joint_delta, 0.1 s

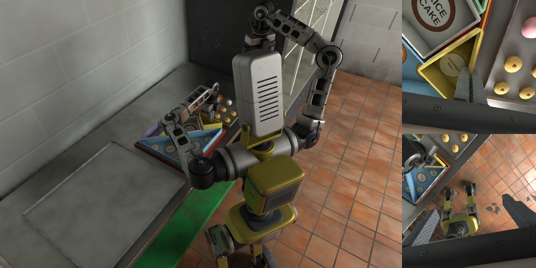R joints 164 22 -133 73 -28 109 -145, 363 -176 432, 0 0 -100, 0 -100 0, 110. L joints 87 4 -82 69 -96 96 96, 489 -26 68, -1 0 -100, 53 -85 0, 3. Torso joints 418. Base. Camera -485 455 1031, 65 -28 -70, -41 -91 -1

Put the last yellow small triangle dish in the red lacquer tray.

L487507493511492488503497 B500500500
